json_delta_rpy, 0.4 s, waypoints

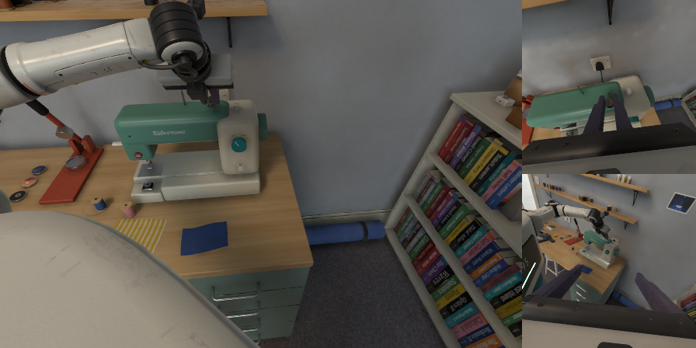R 334 -65 482, 32 84 -44, 95 -31 9, 128. L 492 499 305, 53 47 -70, 67 -75 0, 19. Camera 134 52 582, 57 46 -68, 63 -78 0

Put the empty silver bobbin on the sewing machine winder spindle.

{"right": {"position": {"x": 0.2, "y": 0.0, "z": 0.0}}, "left": {"position": {"x": 7.3, "y": 7.6, "z": 2.5}, "rotation": {"roll": 0.0, "pitch": 0.1, "yaw": 0.1}, "grip": 0.00}}
